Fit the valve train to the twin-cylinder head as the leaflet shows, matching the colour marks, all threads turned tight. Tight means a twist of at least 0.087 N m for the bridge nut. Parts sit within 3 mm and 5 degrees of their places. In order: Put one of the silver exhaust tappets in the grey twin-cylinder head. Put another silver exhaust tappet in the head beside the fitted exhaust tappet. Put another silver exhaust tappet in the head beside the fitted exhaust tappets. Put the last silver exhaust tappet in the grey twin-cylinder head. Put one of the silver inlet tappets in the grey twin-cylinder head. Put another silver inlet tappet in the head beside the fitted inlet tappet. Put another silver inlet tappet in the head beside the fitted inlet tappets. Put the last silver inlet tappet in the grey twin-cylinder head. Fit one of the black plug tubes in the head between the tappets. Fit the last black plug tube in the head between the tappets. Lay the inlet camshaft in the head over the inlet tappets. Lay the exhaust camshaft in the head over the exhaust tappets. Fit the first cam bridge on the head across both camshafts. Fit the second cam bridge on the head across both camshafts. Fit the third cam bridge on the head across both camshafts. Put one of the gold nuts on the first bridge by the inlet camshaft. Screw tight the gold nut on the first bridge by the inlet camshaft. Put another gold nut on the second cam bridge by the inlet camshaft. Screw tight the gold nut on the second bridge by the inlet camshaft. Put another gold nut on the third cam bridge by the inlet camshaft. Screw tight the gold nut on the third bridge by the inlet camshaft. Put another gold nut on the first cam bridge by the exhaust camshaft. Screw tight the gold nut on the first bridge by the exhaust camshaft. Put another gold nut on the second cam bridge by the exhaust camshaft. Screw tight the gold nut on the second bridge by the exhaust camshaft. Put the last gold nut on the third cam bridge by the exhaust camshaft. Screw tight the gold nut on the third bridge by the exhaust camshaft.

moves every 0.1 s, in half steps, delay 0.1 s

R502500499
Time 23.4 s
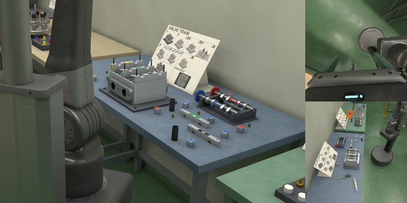C521 R391598533500600500596500473110e460500485

R504494507
R509486516
R518472534502500499500
R528458552
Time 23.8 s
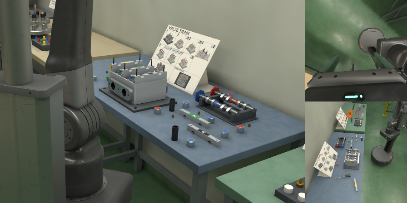C521 R392596535500600500596500473110e460500485

R539448567502502499500
R550446574504502499500
R557448576506502498500
R563452576
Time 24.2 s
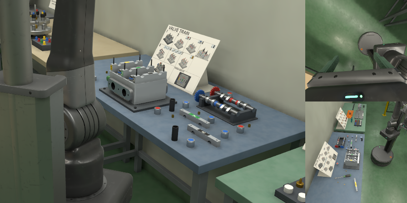C521 R402584552500600503596500472110e461500484

R570458576504500499500
R573462573506500498500
R578466569506502498500
R583472565
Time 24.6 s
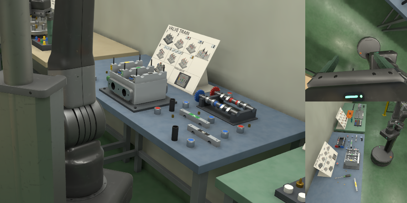C521 R415576566501600505596501472110e460500484

R588478561503502497500
R593480558505502496500
R595482553
R598486548505500496500
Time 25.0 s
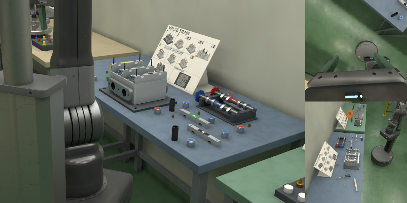C521 R437571580502600507596501470110e458500487

R602490542
R604492535504502499500
R605494530504502499500
R606496526505502496500
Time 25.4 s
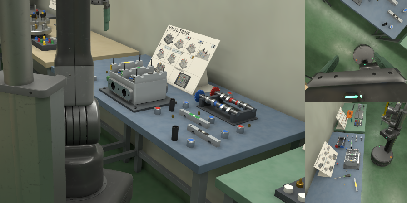C521 R456569587502600510595501470110e458500489

R608498519
R608500515503500497500
R604500510504502499500
R598500503504502499500
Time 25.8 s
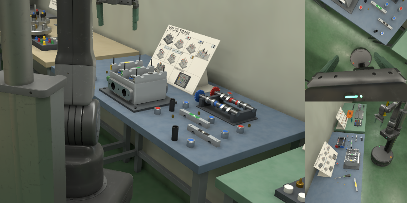C521 R479569591503599512595501469110e458501493

R576500500503500497500
R548500499
R523500499
R510500499
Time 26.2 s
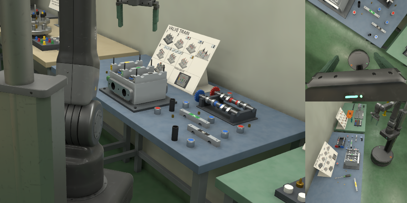C521 R493569591504599514595500469110e460501497

R506500498
hold
hold
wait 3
R499498498
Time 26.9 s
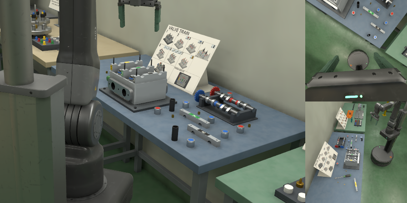C521 R494569591505599514595500469110e460501497

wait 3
B501501499
B504504497
B508509494
R498500501 B512514491
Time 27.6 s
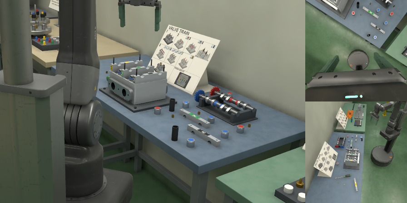C521 R494569592505599514595500468110e460501497

B516519488
B520523485
B523527483
B527531480
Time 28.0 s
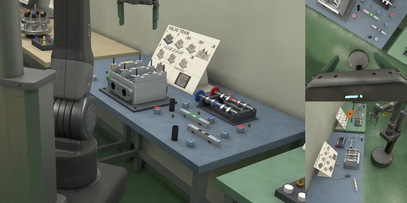C521 R493569600505599514594500465110e455501506

B531534477
B534537475
B536541473
B539544471
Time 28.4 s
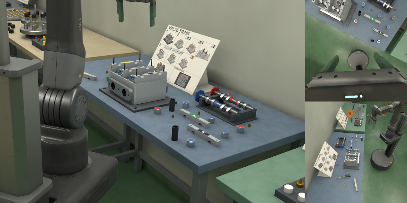C521 R491569614506599513591500458110e447501522

B542546469
B544548468
B546551466
B547552465
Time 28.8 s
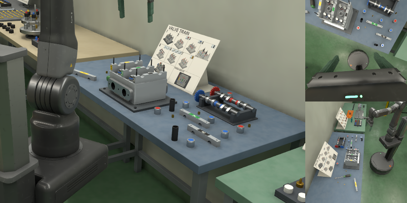C521 R490569634507599513587500450110e438501545

B548553464
B549554464
B550555463
B550555463
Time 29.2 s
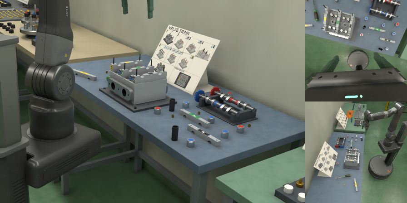C521 R491569659509599512580500440110e428501580

B550555464
B549554464
B548553464
B547551465
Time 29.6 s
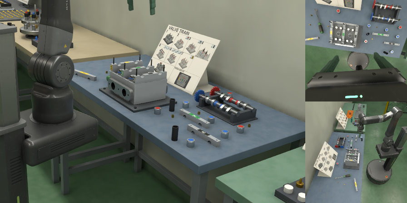C521 R495569681510599511573500431110e424501610

B546550467
B544548468
B541546470
B538543472
